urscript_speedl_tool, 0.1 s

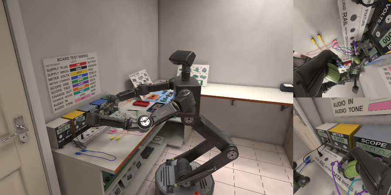R -372 594 1202, -3 69 -72, -100 3 8, 1, tips 14 35 124, 17 57 126, 7 45 63, -10 43 56, -22 42 51. L -305 502 1155, 0 -20 98, -24 -95 -19, 12, tips 15 -28 124, 15 -65 125, 6 -44 74, -10 -40 66, -22 -39 60. Base. Camera 665, -1 32 95, 100 2 0

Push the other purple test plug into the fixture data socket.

speedl(in_tool([-0.010, 0.002, 0.012, 0.00, 0.00, 0.00]), a=5) # right
rq_move(254) # right
set_thumb([0.000, 0.000, 0.000]) # right
set_index([0.000, 0.000, 0.000]) # right
set_middle([0.000, 0.000, 0.000]) # right
set_ring([0.000, 0.000, 0.000]) # right
set_little([0.000, 0.000, 0.000]) # right
speedl(in_tool([0.000, 0.000, 0.000, 0.00, 0.00, 0.00]), a=5) # left
rq_move(223) # left
set_thumb([0.000, 0.000, 0.000]) # left
set_index([0.000, 0.000, 0.000]) # left
set_middle([0.000, 0.000, 0.000]) # left
set_ring([0.000, 0.000, 0.000]) # left
set_little([0.000, 0.000, 0.000]) # left
set_base([0.000, 0.000, 0.00])
